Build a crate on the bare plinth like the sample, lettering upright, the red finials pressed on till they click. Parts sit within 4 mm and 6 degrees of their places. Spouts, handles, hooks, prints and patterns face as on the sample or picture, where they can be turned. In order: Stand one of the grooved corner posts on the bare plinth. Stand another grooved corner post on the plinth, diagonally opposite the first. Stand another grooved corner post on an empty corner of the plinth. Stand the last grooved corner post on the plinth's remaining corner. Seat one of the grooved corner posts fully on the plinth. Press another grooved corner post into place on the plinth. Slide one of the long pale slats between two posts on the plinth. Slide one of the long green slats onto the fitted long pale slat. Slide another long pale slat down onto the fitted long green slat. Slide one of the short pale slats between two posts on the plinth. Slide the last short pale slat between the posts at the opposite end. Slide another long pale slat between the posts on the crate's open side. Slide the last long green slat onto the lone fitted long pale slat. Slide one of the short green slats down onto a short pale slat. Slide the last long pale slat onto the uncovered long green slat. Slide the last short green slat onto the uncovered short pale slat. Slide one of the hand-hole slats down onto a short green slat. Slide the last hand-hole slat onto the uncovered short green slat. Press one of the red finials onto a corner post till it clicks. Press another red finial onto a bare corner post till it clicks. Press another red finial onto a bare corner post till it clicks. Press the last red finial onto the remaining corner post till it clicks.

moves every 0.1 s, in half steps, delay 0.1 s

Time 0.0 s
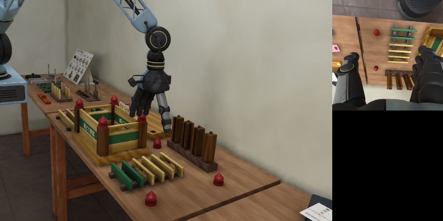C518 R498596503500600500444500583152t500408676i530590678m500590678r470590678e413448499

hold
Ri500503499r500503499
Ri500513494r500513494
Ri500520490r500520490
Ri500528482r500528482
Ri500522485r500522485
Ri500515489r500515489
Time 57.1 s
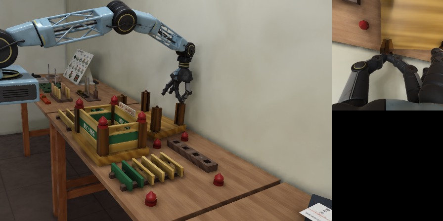C518 R536618669501600500431501572000t500487676i530616664m500506678r470616664e455512593

R460462458t500508497i500499501m500490496r500499501
R444466440t500509497i500498501m500489495r500498502
R431478433t500509496i500497502m500488494r500497502e482400438
R426488427t500510496i500497502m500487494r500497502
R421492421i500498502m500486493
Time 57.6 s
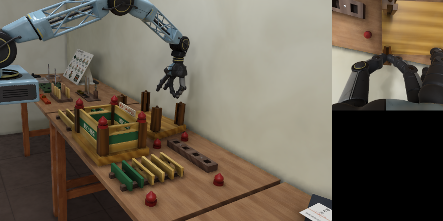C518 R525611658502600500431501572000t500487676i530614665m500506678r470615665e452492583

R419496419t500507497i500492505m500491496r500492505
R422504422t500502499i500492505m500497499r500492505
R437514436i500494504m500498499
R454522455i500500501r500499500
R476522476i500503498r500502499
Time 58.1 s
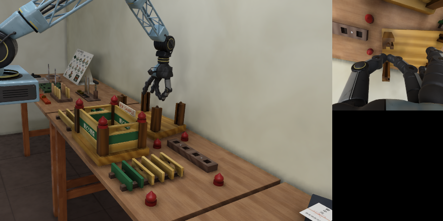C518 R506611639502600500431501573000t500487676i530606671m500506678r470606671e444472570

R492520491i500503498r500504498
R500514497i500503498
Rt500502498r500502499
Rr500501499
hold
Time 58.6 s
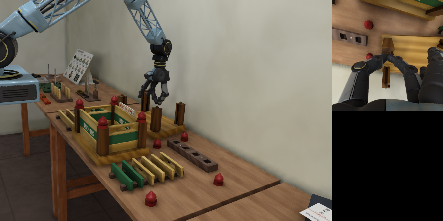C518 R503615636501600500431501573000t500487676i530610668m500507678r470610669e444472569

Ri500500499
R500506503i500501499m500498499
R500514503i500500499
R500518503
R500518500
R499518496
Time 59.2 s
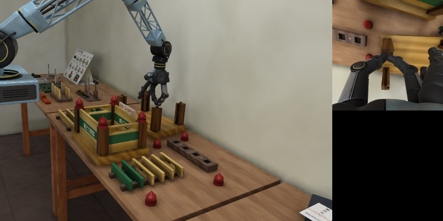C518 R503618636501600500431501573000t500486675i530610668m500506677r470610668e445473570

R495524488
R495528488t500502499
R496530493499500501500m500501501
hold
R499524499t500504499i500501500m500500502
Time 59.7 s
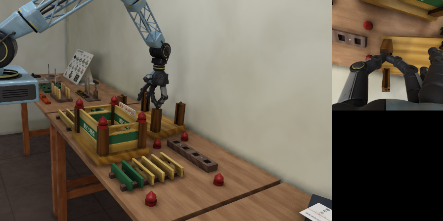C518 R502620635501600500431501573000t500485675i530610667m500503674r470610668e445474570

Rt500506498i500503499m500496501r500503498
Ri500504498r500504497
Ri500504498r500505497
R500512497t500507498i500503498m500497501
R500500497t500508498i500501499m500496501
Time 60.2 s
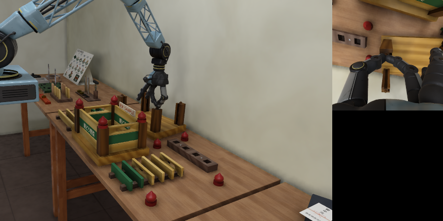C518 R502620635501600500431501573000t500485675i530615665m500503674r470615665e445474570

R499488499t500509498i500503498m500494500r500499500
R499476501t500510498i500504497m500492498
R483466518t500510497m500489496r500498501
R461466538t500511496i500503497m500488494r500498501
R454476544i500501499m500487494r500498502
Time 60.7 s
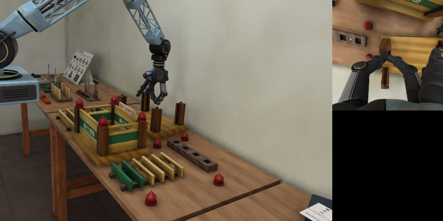C518 R500614637501600500431500573000t500487676i530617664m500505677r470614665e443471569

Rt500512495i500499500m500485493r500497502
R494498505i500496503r500497502
Rt500507497i500492506m500491496r500492505
Rt500502498i500492505m500499499r500492505
Ri500493504
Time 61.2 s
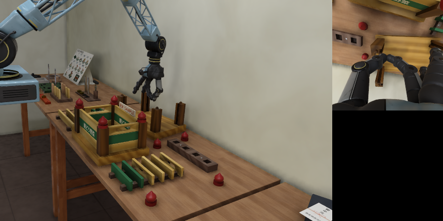C518 R495612642501600500431501573000t500487676i530611668m500506677r470606670e440469572

R500496500t500502498i500498501r500499500
R501486499i500499500m500498499r500503498
R494474505t500502499i500501499r500505497
R476470521i500502499r500505497
R457476542
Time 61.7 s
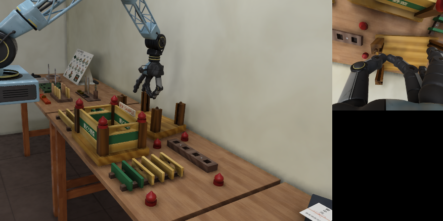C518 R495609642501600500431501573000t500486675i530608669m500506677r470607670e439467572

R437486562
R427496574
R422502578r500501500
R424506577
R422508575
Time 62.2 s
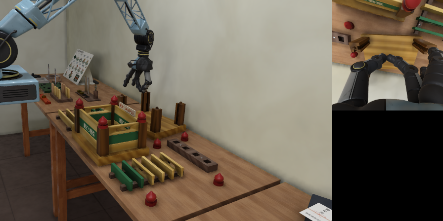C518 R478607659501600499431501573000t500486675i530610668m500506677r470610668e432465581

R422510575
R424512577
R425516575
R428520570
R439524560
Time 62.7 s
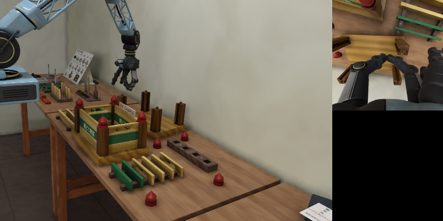C518 R459610679501600499431501573000t500486675i530610668m500506677r470610668e425468595

R455526543
R475524526
R490520509
R497514503
hold
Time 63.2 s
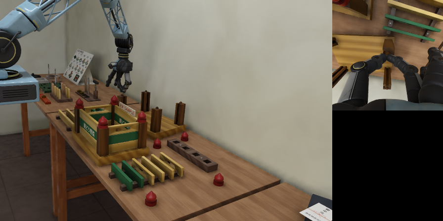C518 R450616687501600499431501573000t500486675i530610668m500506677r470610668e422472604

hold
hold
hold
R500508503
R498516504
R498520504
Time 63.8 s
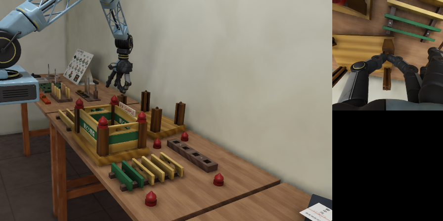C518 R450617688501600500431501573000t500486675i530610668m500506677r470610668e422473604

R500518503
R500514500
R501516499
R503520497t500502499
R503522497m500500501
